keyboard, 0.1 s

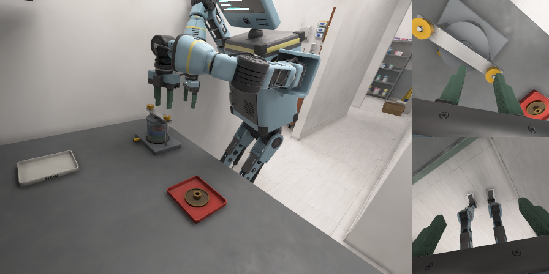R -49 343 1046, 0 100 0, -40 0 91, 110. L -134 270 762, 0 100 0, 90 0 -45, 42. Base. Camera 461, 5 46 89, 99 -12 0

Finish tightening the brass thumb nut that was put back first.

L> a5 f1 w6 q11
